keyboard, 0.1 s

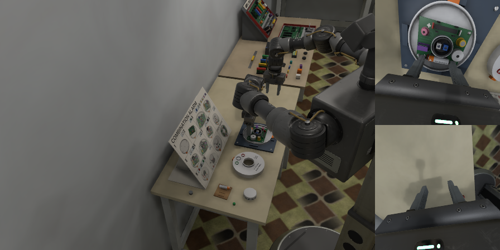R 380 1121 1546, 0 100 0, 88 0 -47, 50. L 225 1183 1317, 0 100 0, -37 0 -93, 61. Base. Camera 1227, -6 65 76, 100 9 0

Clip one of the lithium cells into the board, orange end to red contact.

L> r2
